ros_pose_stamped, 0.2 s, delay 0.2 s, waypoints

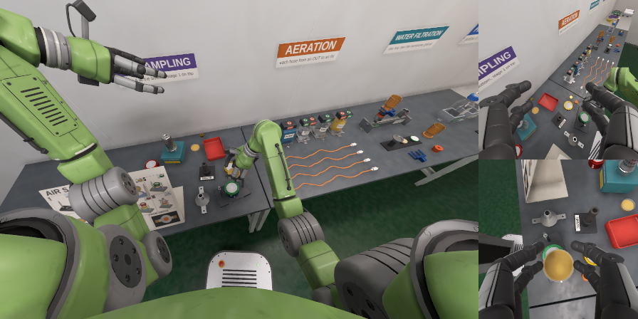R 454 49 195, -6 49 -87, 99 13 1, 40, tips 18 -28 146, 18 28 146, -18 33 147, -18 -33 147. L 516 251 570, 62 -54 -57, -66 -75 0, 85, tips 18 50 147, 18 -50 147, -18 -50 147, -18 50 147. Base. Camera 105 4 784, 57 2 -82, 3 -100 0
right_pose: {position: {x: 0.4541, y: 0.0487, z: 0.1953}, orientation: {x: -0.637, y: -0.727, z: -0.170, w: 0.190}}
right_gripper: {position: 0.0401}
right_thumb: {thumb_x: 0.0184, thumb_y: -0.0285, thumb_z: 0.1457}
right_index: {index_x: 0.0184, index_y: 0.0276, index_z: 0.1457}
right_middle: {middle_x: -0.0184, middle_y: 0.0326, middle_z: 0.1470}
right_ring: {ring_x: -0.0184, ring_y: -0.0331, ring_z: 0.1469}
left_pose: {position: {x: 0.5164, y: 0.2505, z: 0.5697}, orientation: {x: 0.830, y: -0.312, z: 0.433, w: 0.164}}
left_gripper: {position: 0.0846}
left_thumb: {thumb_x: 0.0184, thumb_y: 0.0502, thumb_z: 0.1467}
left_index: {index_x: 0.0184, index_y: -0.0504, index_z: 0.1467}
left_middle: {middle_x: -0.0184, middle_y: -0.0505, middle_z: 0.1468}
left_ring: {ring_x: -0.0184, ring_y: 0.0503, ring_z: 0.1469}
base: {forward: 0.0000, left: 0.0000, turn_left: 0.000}

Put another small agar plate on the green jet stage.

right_pose: {position: {x: 0.4378, y: 0.0607, z: 0.1227}, orientation: {x: -0.624, y: -0.739, z: -0.167, w: 0.195}}
right_gripper: {position: 0.0400}
right_index: {index_x: 0.0184, index_y: 0.0275, index_z: 0.1457}
right_middle: {middle_x: -0.0184, middle_y: 0.0265, middle_z: 0.1460}
right_ring: {ring_x: -0.0184, ring_y: -0.0272, ring_z: 0.1459}
left_pose: {position: {x: 0.5169, y: 0.2499, z: 0.5697}, orientation: {x: 0.830, y: -0.312, z: 0.433, w: 0.164}}
left_gripper: {position: 0.0849}
left_thumb: {thumb_x: 0.0184, thumb_y: 0.0503, thumb_z: 0.1467}
left_index: {index_x: 0.0184, index_y: -0.0506, index_z: 0.1463}
left_middle: {middle_x: -0.0184, middle_y: -0.0507, middle_z: 0.1468}
left_ring: {ring_x: -0.0184, ring_y: 0.0511, ring_z: 0.1468}
base: {forward: -0.0004, left: -0.0003, turn_left: -0.001}
